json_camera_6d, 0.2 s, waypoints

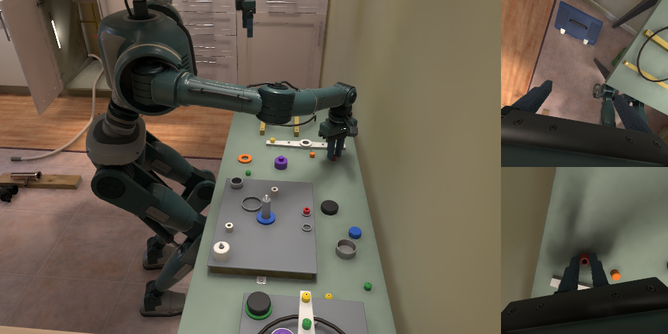R 267 -41 1273, 0 81 59, -88 29 -39, 20. L -12 -544 1575, 0 81 59, 16 58 -80, 110. Base. Camera 741, 0 -81 -59
{"right": {"position": [0.267, -0.041, 1.273], "rotation": [0.483, 0.516, -0.707, -0.875, 0.288, -0.388], "gripper": 0.020}, "left": {"position": [-0.012, -0.544, 1.575], "rotation": [0.987, -0.095, 0.129, 0.160, 0.583, -0.797], "gripper": 0.110}, "base": [0.000, 0.000, 0.000]}

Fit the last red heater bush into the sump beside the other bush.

{"right": {"position": [0.267, -0.041, 1.273], "rotation": [0.483, 0.517, -0.707, -0.876, 0.286, -0.389], "gripper": 0.007}, "left": {"position": [-0.012, -0.544, 1.575], "rotation": [0.987, -0.096, 0.129, 0.160, 0.583, -0.797], "gripper": 0.110}, "base": [0.000, 0.000, 0.000]}
